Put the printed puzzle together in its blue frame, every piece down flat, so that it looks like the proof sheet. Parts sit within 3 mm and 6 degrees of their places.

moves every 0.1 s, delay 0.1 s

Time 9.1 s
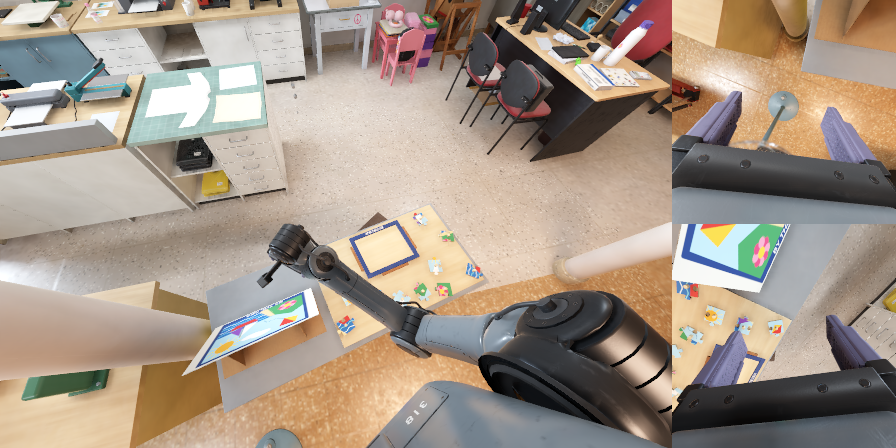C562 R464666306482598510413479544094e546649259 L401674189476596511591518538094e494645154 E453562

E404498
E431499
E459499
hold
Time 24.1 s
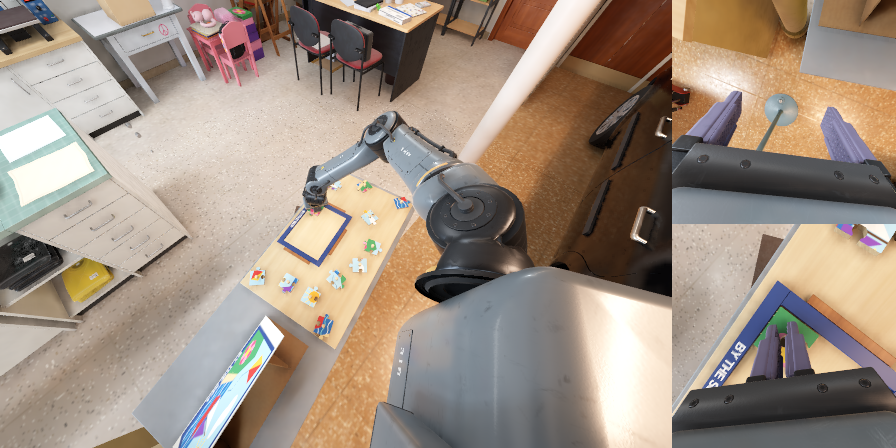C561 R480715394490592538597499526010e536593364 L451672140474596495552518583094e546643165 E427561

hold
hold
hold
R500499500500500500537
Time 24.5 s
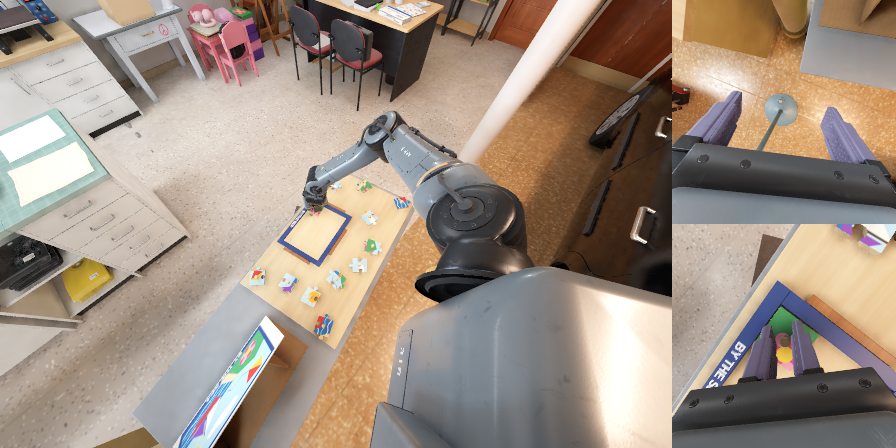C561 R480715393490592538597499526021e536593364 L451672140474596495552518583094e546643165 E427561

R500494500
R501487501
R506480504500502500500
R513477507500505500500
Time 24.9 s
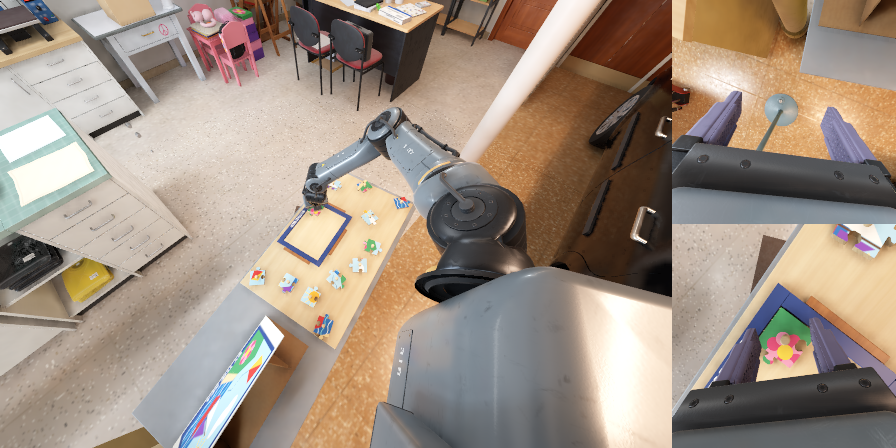C561 R481710394491592538597500525058e539590366 L451672140474596495552518583094e546643166 E427561

R523481513500509500500
R533488519501512501500
R540495522501515500500
R542499523501516500500
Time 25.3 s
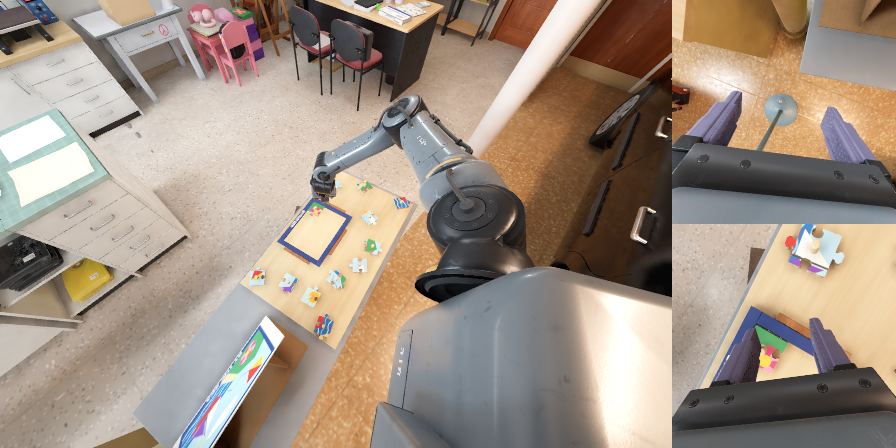C561 R494704402497592540600500508058e548585368 L451672140474596495552518583094e546643166 E427561

R541500523501516500500
R543500523501516500500
R543500523501516500500
R543500523501516500500e507495501
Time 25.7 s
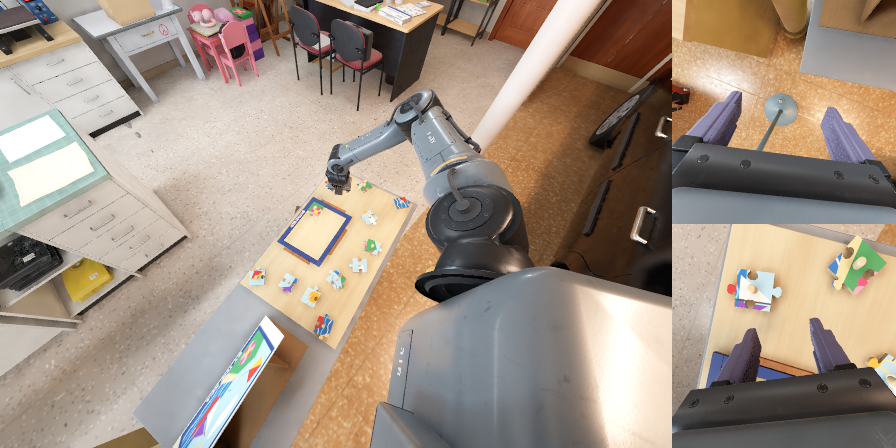C561 R513704412507591541599500483058e554583368 L451672140474596495552518583094e546643166 E427561

R543502523502516499500
R541504523502516499500
R540509521501516499500
R537511520501514500500
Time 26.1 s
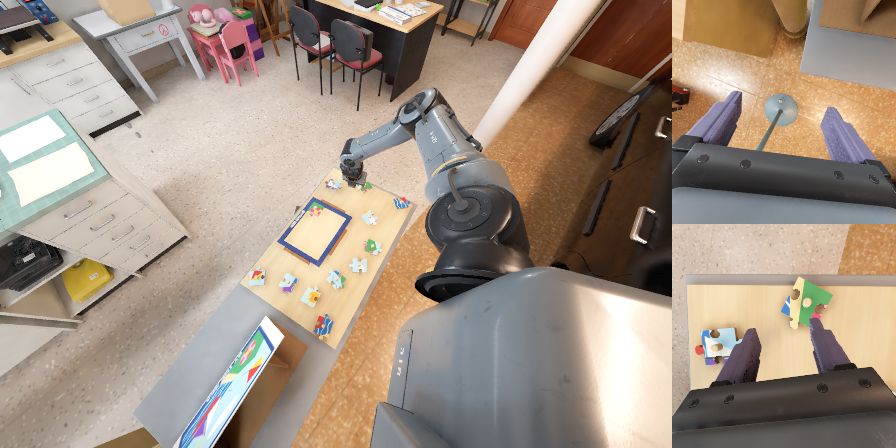C561 R531706422518590540591500459058e555583368 L451672140474596495552518583094e546643166 E427561

R527511514501510500500
R517508509500506500500
R507504504500503500500
hold
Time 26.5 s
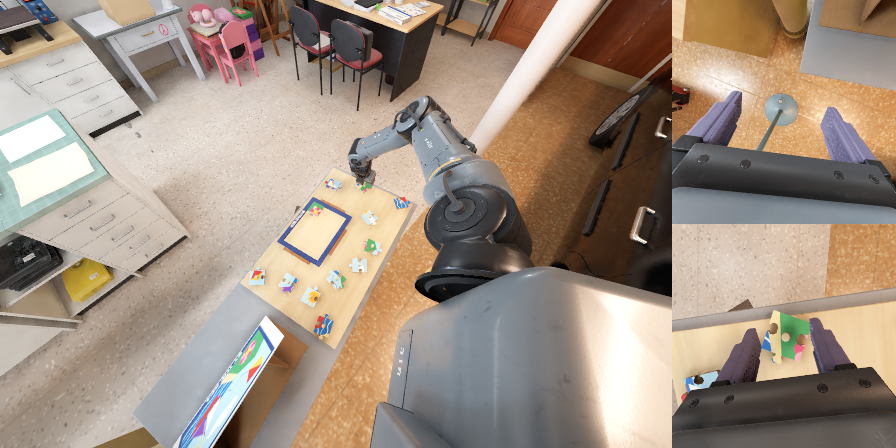C561 R540710426522590538586500450058e554586367 L451672140474596495552518583094e546643166 E427561

hold
hold
R499507501500500500466
R499514501
R499515500
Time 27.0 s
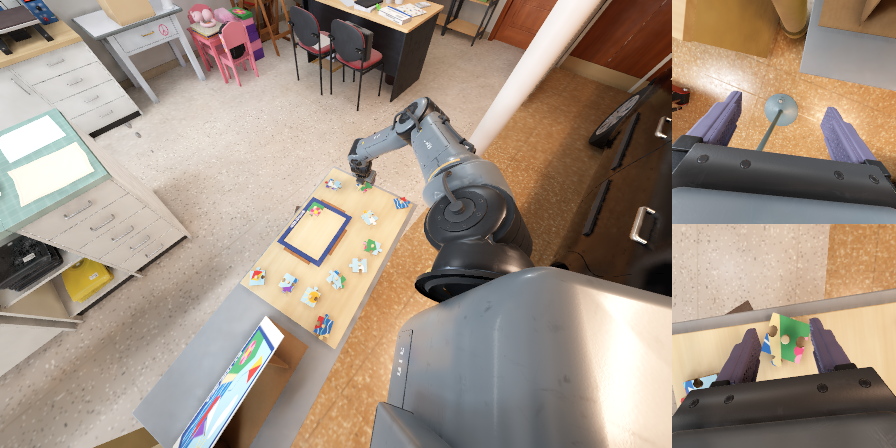C561 R540712427522590538586500449058e552589366 L451672140474596495552518583094e546643166 E427561

R500511500
R500506500
hold
hold
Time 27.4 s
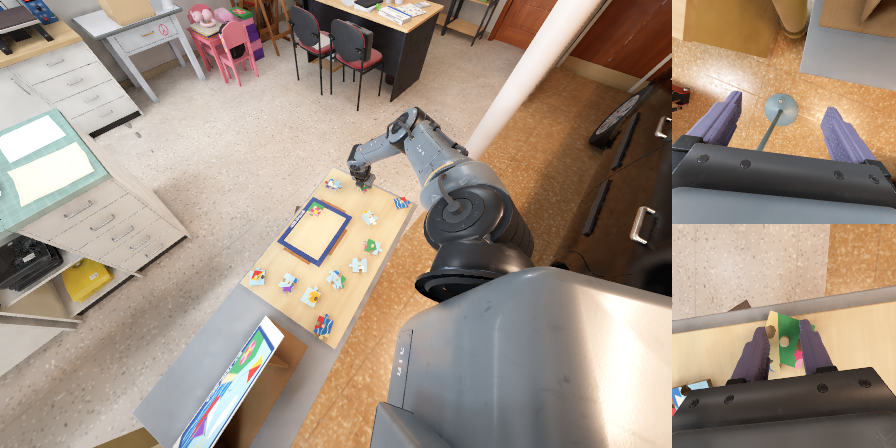C561 R539716426522590538586500450024e550592366 L451672140474596495552518583094e546643166 E427561

R500500500500500500476
hold
hold
hold
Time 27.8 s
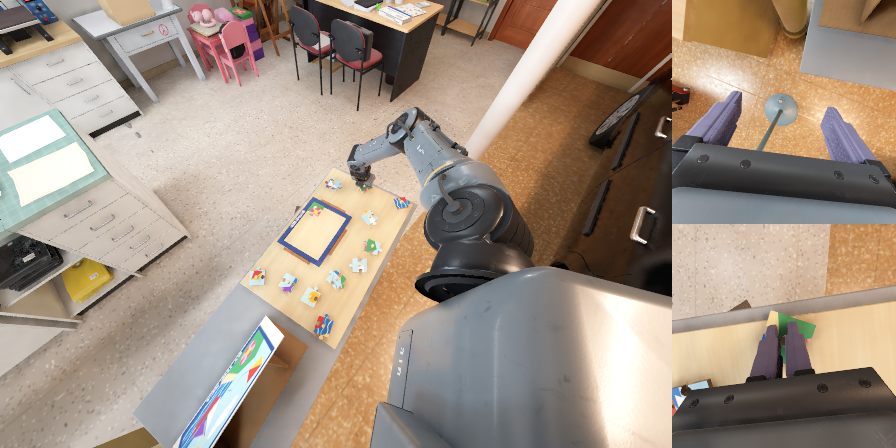C561 R539716426522590538586500450010e550592366 L451672140474596495552518583094e546643166 E427561

R500499500
R500493500
R499486500
R497478499500498500500
R494475496500494499500
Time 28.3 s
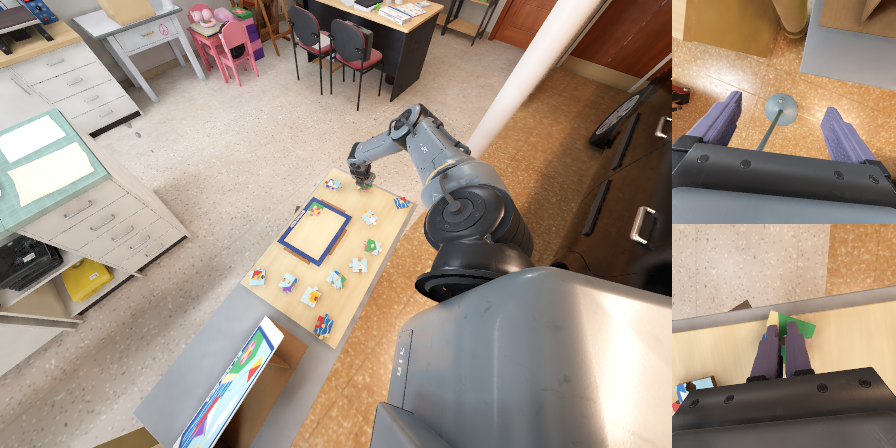C561 R539712426522590538587500450010e554587367 L451672140474596495552518583094e546643166 E427561

R489479493500490500500
R484487489500486500500
R480494487500484500500
R478499487500482500500
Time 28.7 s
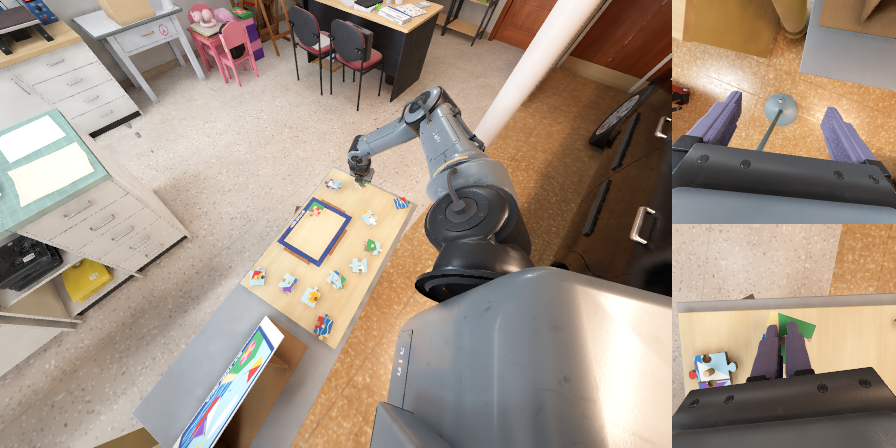C561 R533704422515589542594500466010e559580368 L451672140474596495552518584094e546643166 E427561

R478501487500482500500
R479500486500482500500
R479500486500482500500
R479500487500482500500
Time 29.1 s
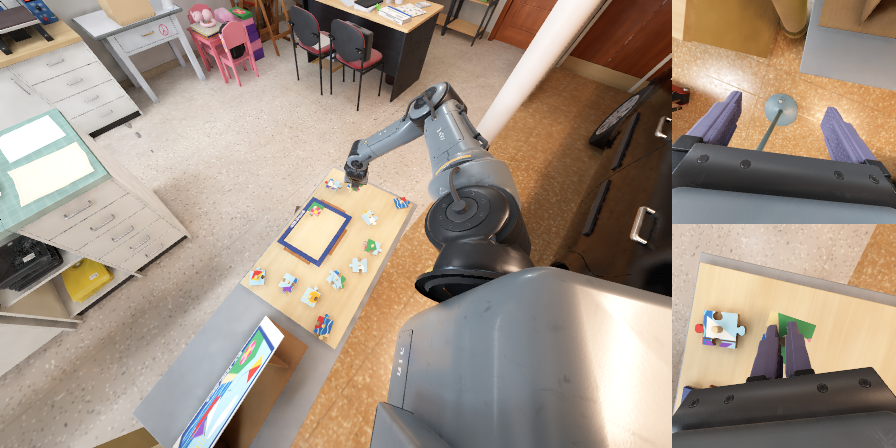C561 R524703417504589545600500493010e561579368 L451672140474596495552518583094e546643166 E427561

R478500486500482500500
R478500486500482500500
R478500486500482500500
R479500486500482501500
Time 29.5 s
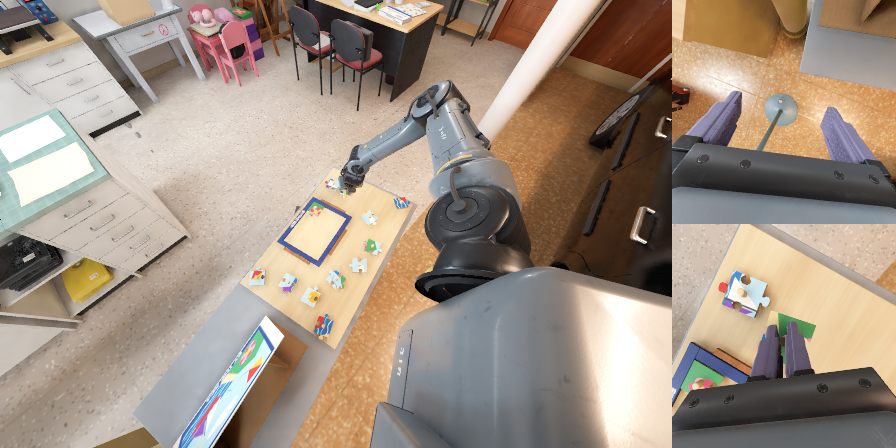C561 R514704410492589544598499520010e562578368 L451672140474596495552518583094e546643166 E427561

R479500485500482501500
R479500485500482500500
R478500485499482500500
R478500486499482500500
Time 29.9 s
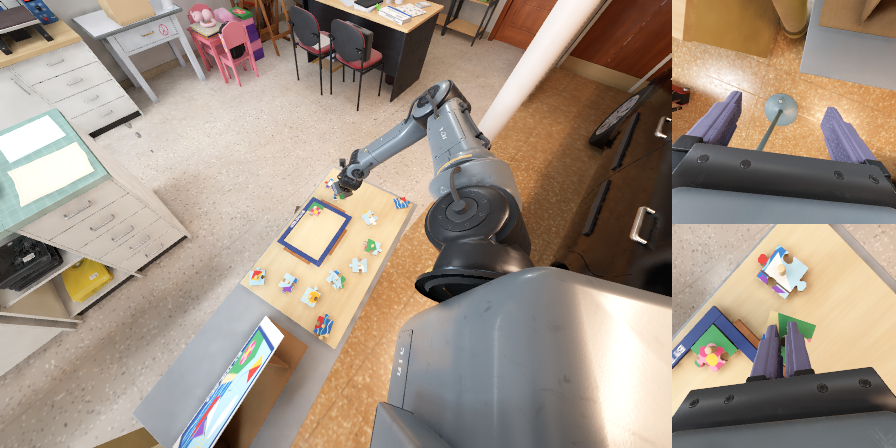C561 R505704404480589540589499546010e562578368 L451672140474596495552518583094e546643166 E427561

R478500486500482500500
R478500485500482500500
R479500485500482500500
R479500485500482501500
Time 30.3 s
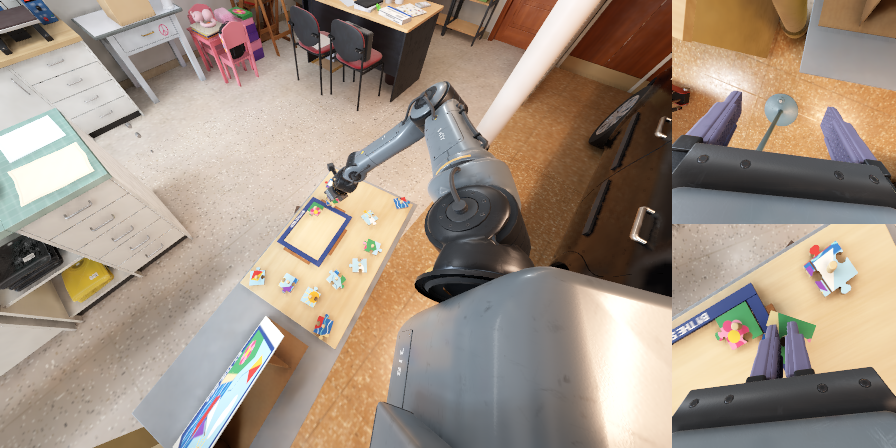C561 R495704398470590532573500569010e560579368 L451672140474596495552518583094e546643166 E427561

R479500485500482501500e492501501
R479500484500482500500
R478499485500482500500
R480501485500482500500
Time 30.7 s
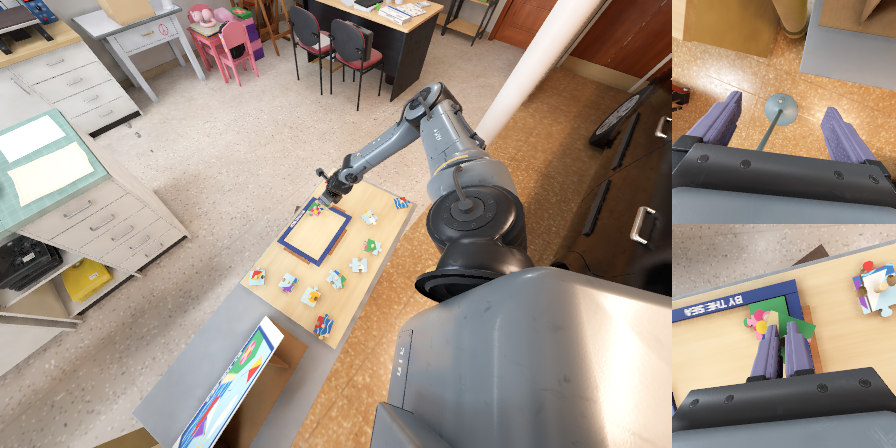C561 R486703391461589523551500586010e557580368 L451672140474596495552518583094e546643165 E427561

R480500485500482500500
R480500485500483500500
R480502485500483500500
R480506485500483500500
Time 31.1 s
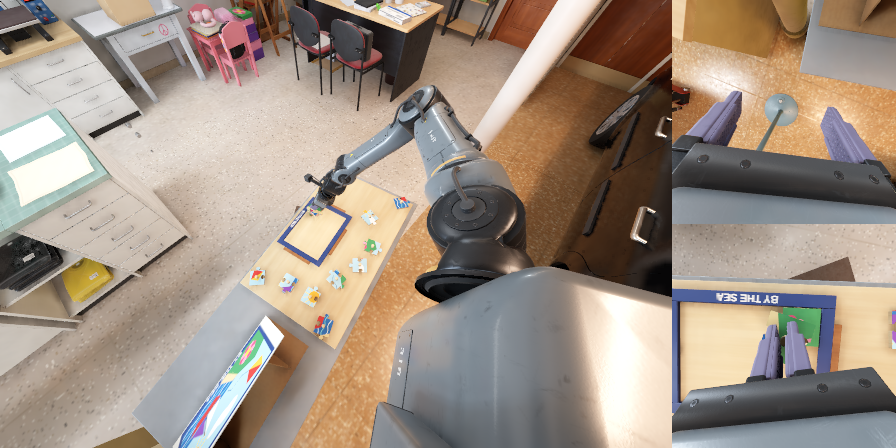C561 R477704384457589512526500597010e552582368 L451672140474596495552518583094e546643165 E427561

R484511488500486500500
R489514491500490500500
R495513495500495500500
R498510499
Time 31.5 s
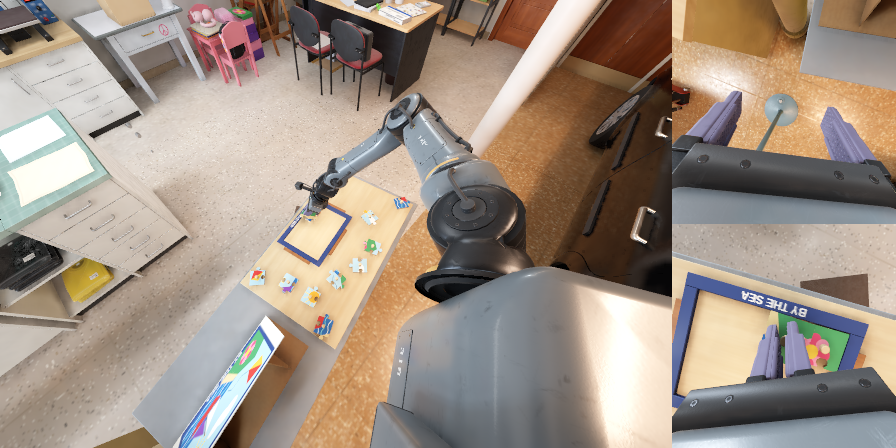C561 R471709379455589504507500600010e546586367 L451672140474596495552518583094e546643165 E427561

hold
R500501500
hold
hold
R500504499500499499500
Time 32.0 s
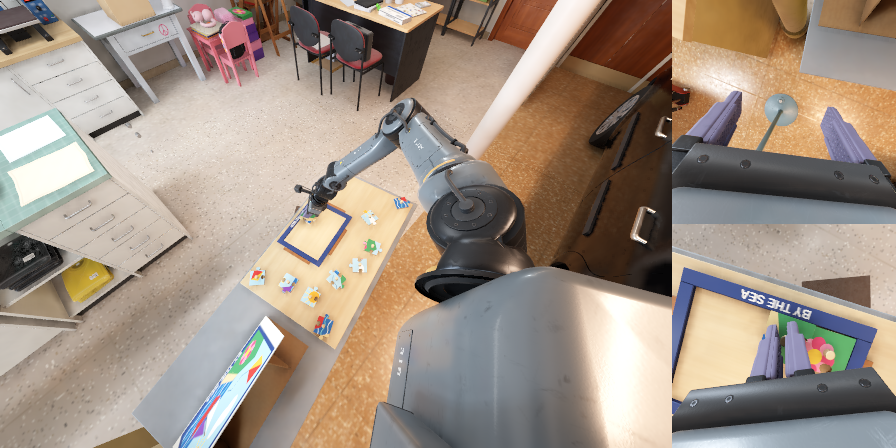C561 R470710379455589504507500600010e546587367 L451672140474596495552518583094e546643165 E427561

R500507499
R500507499
R501505500
R500506500
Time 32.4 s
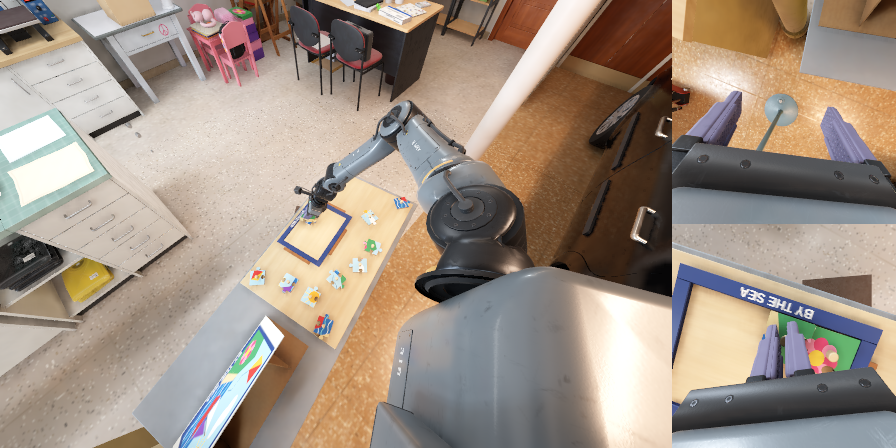C561 R470713379456590503506500600010e544589366 L451672140474596495552518583094e546643165 E427561

R500506500
R500504500
hold
R500501500500500500500
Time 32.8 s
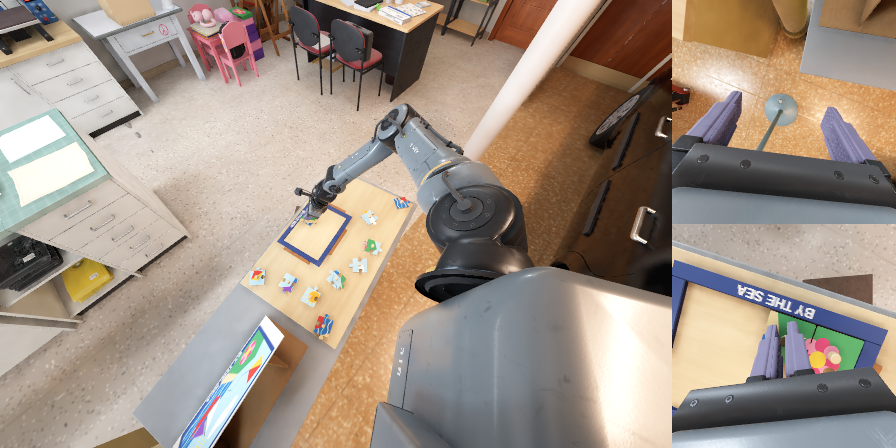C561 R470715379456590503506500600010e543590366 L451672140474596495552518583094e546643165 E427561

hold
R500501500500500500511
hold
hold
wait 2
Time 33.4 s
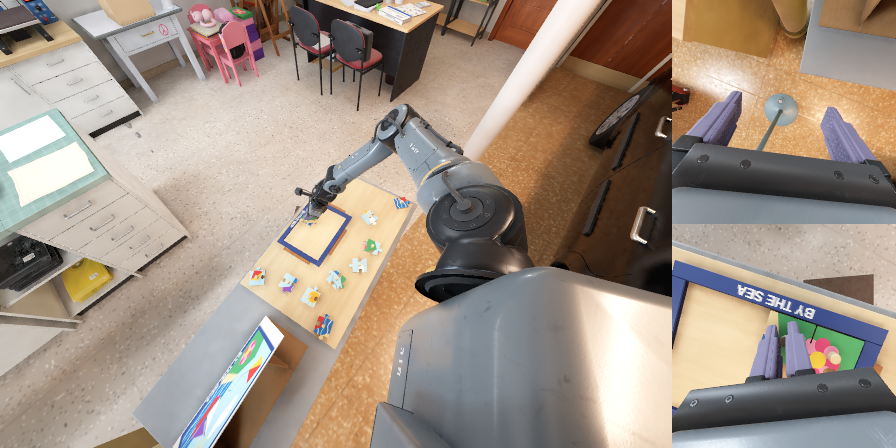C561 R470715379456590502506500600021e543590366 L451672140474596495552518583094e546643165 E427561

hold
R501499500500500500537
R500494500
R501487500
